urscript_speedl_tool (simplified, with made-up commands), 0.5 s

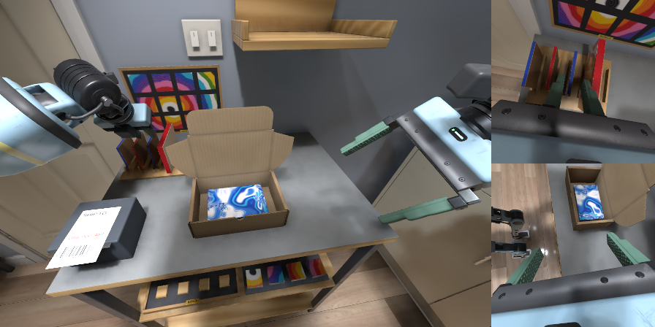R 193 197 198, -62 77 14, -17 -31 94, 110. L -296 263 454, -8 80 60, 99 1 12, 30. Base. Camera 1194, 0 64 77, 100 0 0

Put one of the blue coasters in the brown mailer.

right: speedl(in_tool([0.000, 0.000, 0.000, 0.00, 0.00, 0.00]), a=5)
right: rq_move(0)
left: speedl(in_tool([0.003, -0.002, 0.022, 0.00, 0.00, -0.02]), a=5)
left: rq_move(187)
set_base([0.000, 0.000, 0.000])
